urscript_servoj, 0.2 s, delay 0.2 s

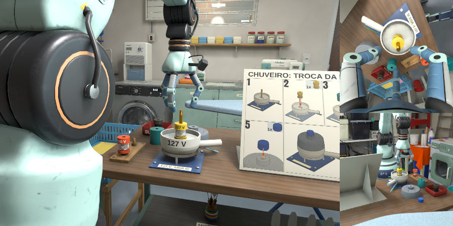R joints -13 6 113 -3 50 -120, 389 87 961, 1 0 -100, -70 72 -1, 71, tips 0 -43 146, 37 22 146, -38 22 146. Torso joints 208. Base. Camera -176 -263 1079, 81 54 -21, 56 -83 2
servoj([-0.2229, 0.1087, 1.9692, -0.0569, 0.8813, -2.0882])
rq_move(128)
set_thumb([0.000, -0.043, 0.146])
set_index([0.037, 0.022, 0.146])
set_middle([-0.038, 0.022, 0.146])
set_torso([0.208])
set_base([0.000, 0.000, 0.0000])

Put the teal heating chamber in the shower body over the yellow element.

servoj([-0.3538, 0.3066, 1.8175, -0.0831, 0.8517, -1.9815])
rq_move(127)
set_thumb([0.000, -0.044, 0.146])
set_index([0.037, 0.022, 0.147])
set_base([0.000, 0.000, -0.0001])
